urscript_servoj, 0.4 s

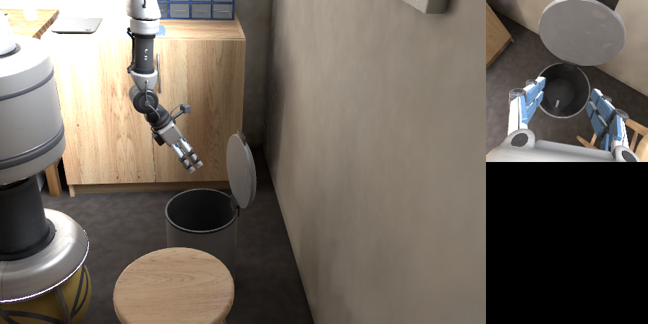R joints 28 84 101 0 -35 0, 467 -229 553, 44 -24 -86, -47 -89 0, 90. Torso joints 22. Camera -426 -1126 1299, 68 52 -51, 63 -78 4
servoj([0.4802, 1.4727, 1.7568, 0.0061, -0.6149, -0.0027])
rq_move(64)
set_torso([0.022])

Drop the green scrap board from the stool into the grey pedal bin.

halt
